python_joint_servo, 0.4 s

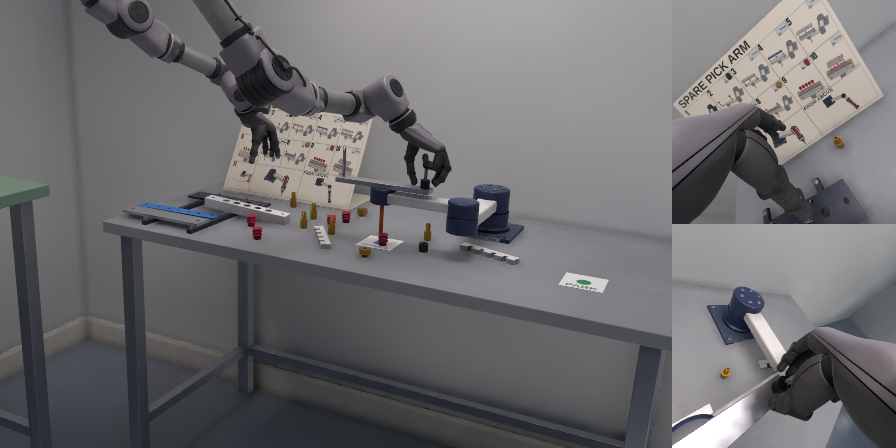R joints 12 30 65 -2 -57 59, 481 -615 172, 0 0 -100, 50 -87 0, 32, tips 15 23 124, 23 71 125, 5 71 125, -11 40 62, -27 38 56. L joints 49 -23 15 139 35 -139, 615 -92 141, 0 0 -100, -100 0 0, 96, tips 15 12 123, 26 -105 124, 5 -106 125, -16 -106 122, -40 -102 103. Torso joints 634. Base. Camera -1161 -1203 564, 86 43 -28, 45 -89 3
right.servo_j([0.213, 0.531, 1.127, -0.029, -1.000, 1.035])
right.gripper.move(0.032)
right.move_thumb(0.015, 0.023, 0.124)
right.move_index(0.023, 0.071, 0.125)
right.move_middle(0.005, 0.071, 0.125)
right.move_ring(-0.011, 0.040, 0.062)
right.move_little(-0.027, 0.038, 0.056)
left.servo_j([0.850, -0.398, 0.260, 2.417, 0.609, -2.429])
left.gripper.move(0.096)
left.move_thumb(0.015, 0.012, 0.123)
left.move_index(0.026, -0.105, 0.124)
left.move_middle(0.005, -0.106, 0.125)
left.move_ring(-0.016, -0.106, 0.122)
left.move_little(-0.040, -0.102, 0.103)
torso.move(0.634)
base.move(0.000, 0.000, 0.000)

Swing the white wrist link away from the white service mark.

right.servo_j([0.203, 0.544, 1.168, -0.014, -1.033, 1.033])
right.gripper.move(0.033)
right.move_ring(-0.011, 0.040, 0.066)
right.move_little(-0.027, 0.038, 0.059)
left.servo_j([0.847, -0.398, 0.265, 2.419, 0.611, -2.432])
